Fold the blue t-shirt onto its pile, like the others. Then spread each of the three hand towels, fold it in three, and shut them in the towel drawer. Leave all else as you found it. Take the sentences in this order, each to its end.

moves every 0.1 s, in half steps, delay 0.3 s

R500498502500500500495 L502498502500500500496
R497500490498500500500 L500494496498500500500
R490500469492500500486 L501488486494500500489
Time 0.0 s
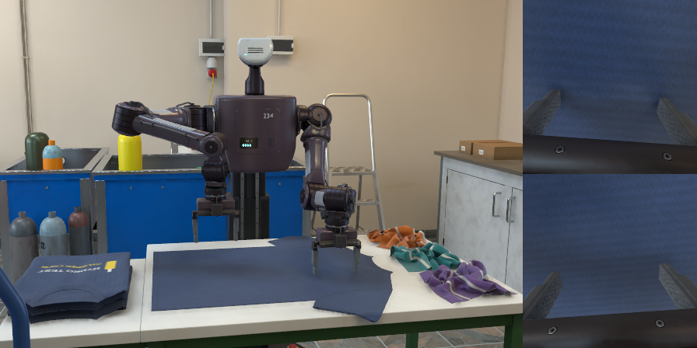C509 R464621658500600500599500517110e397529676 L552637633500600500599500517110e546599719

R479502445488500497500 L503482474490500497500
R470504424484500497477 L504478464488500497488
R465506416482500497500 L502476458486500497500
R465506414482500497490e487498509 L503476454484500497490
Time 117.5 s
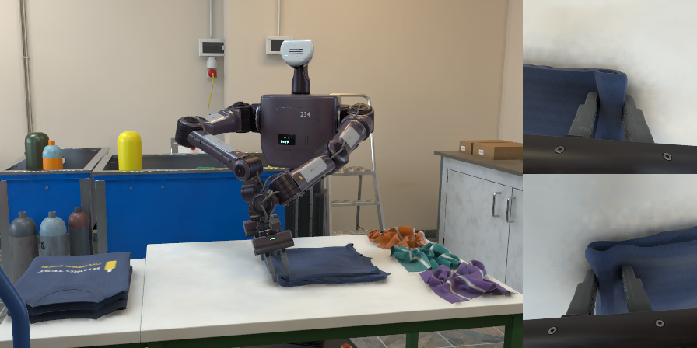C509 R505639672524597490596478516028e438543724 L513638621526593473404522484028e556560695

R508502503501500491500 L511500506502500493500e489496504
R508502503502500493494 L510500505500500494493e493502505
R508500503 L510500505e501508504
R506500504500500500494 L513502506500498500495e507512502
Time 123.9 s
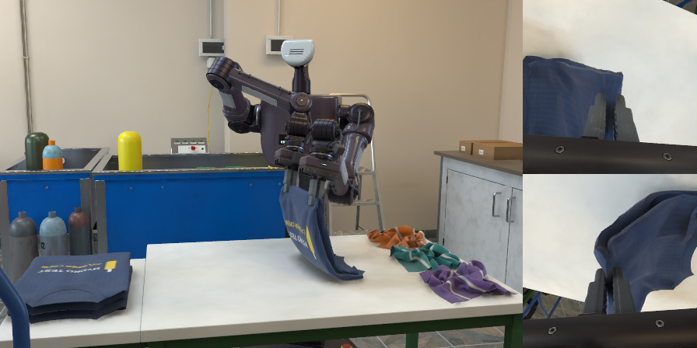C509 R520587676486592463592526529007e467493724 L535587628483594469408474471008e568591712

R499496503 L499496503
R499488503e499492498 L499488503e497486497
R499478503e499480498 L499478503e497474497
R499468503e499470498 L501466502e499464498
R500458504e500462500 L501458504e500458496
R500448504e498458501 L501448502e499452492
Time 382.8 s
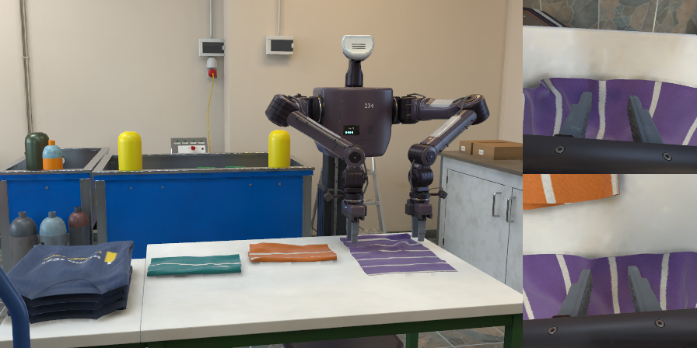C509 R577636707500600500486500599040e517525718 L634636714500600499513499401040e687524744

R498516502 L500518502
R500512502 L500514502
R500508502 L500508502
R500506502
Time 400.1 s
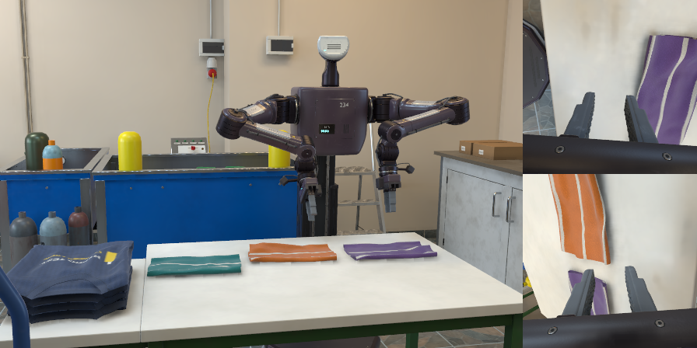C509 R539618727509577436490564576034e466536745 L610616738503597474513474404033e675525773

B458445499
B458444499
B458444499
B458445499
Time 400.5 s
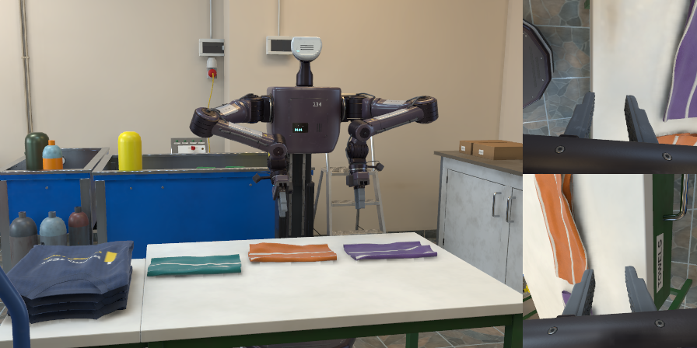C509 R513618742509577436490564576034e440536759 L584616753503597474512474404033e649525786

B459447498
B461449498
B464452499
B466455500
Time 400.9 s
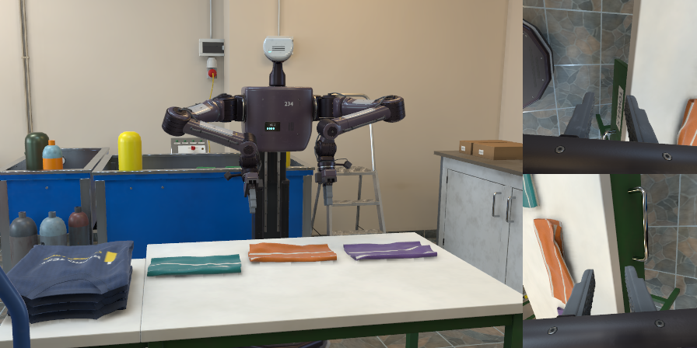C509 R485618757508577436491564576034e413536774 L557616767503597474512474404033e622525801

B470460499
B473464499
B477470499
B481476500
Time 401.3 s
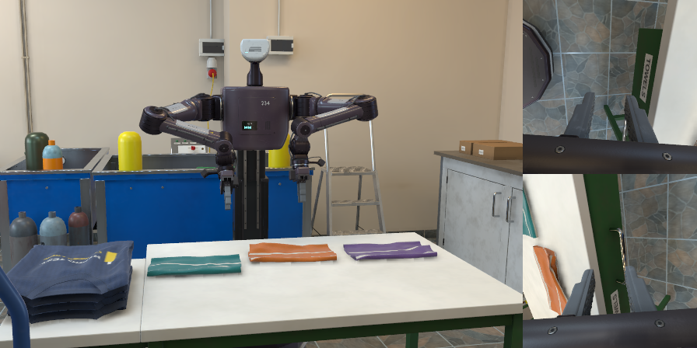C509 R463618769508577436491564576034e391536787 L534616779503597474512474404033e600525812

B486482500
B491488500
B496494500
hold
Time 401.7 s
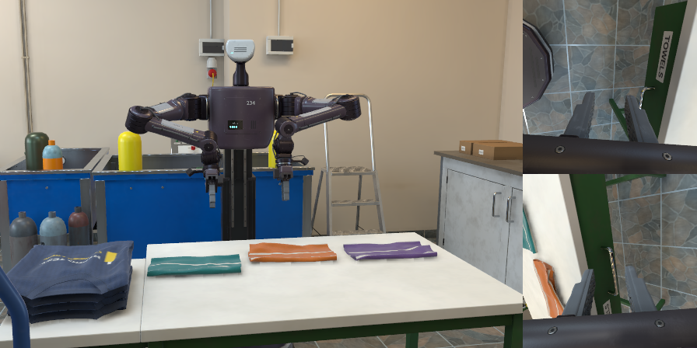C509 R450618776508577436491564576034e378536794 L522615786503597474511474404033e588525819

hold
hold
hold
hold
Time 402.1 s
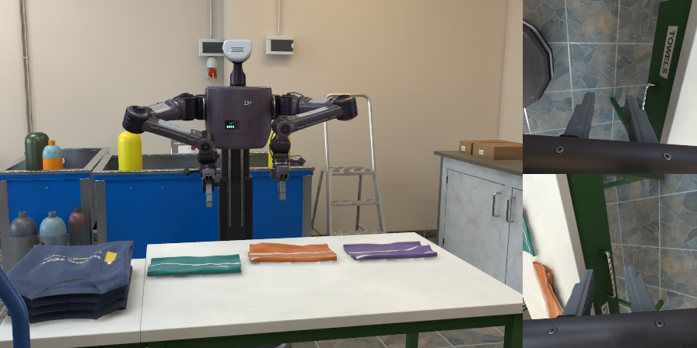C509 R449618777508577436491564576034e377536795 L521616787503597474512474404033e586525820

hold
hold
R518508500498500500500
R538518501496500500500
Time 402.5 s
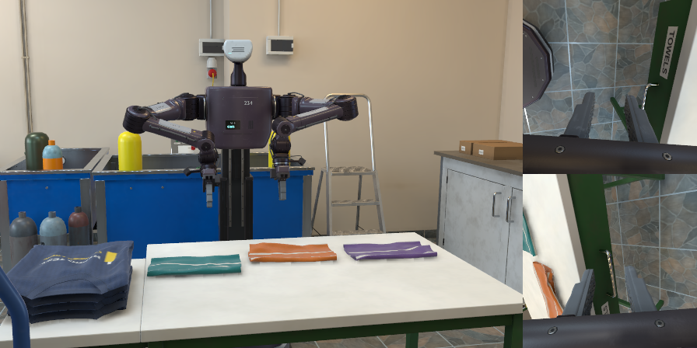C509 R449618777508577436491564576034e377536795 L521616787503597474512474404033e586525820

R556528497496498500500
R566536493494498500500
R570540489492498500500e578536478
R568542487492498498500e578518480
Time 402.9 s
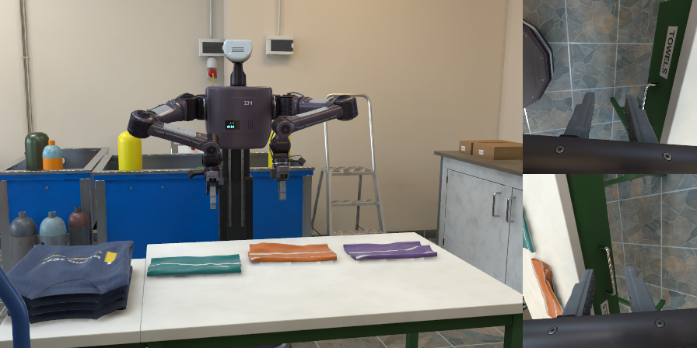C509 R456622776509575435490566575034e385543791 L521616787503597474512474404033e586525820

R564542483492498498500e574502480
R562544479494498498500e574492482
R559546473494498498500e580484484
R551548467492498498500e578482486
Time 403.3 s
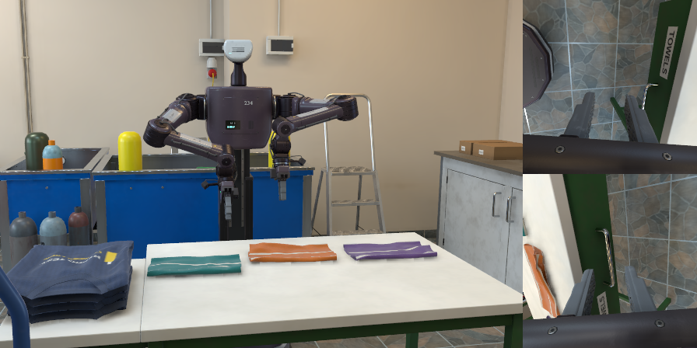C509 R471632772510571431490570571034e402550786 L521616787503597474512474404033e586525820

R543552461492498500500e578486492
R535554455492498500500
R525554451492498498500
R515554448
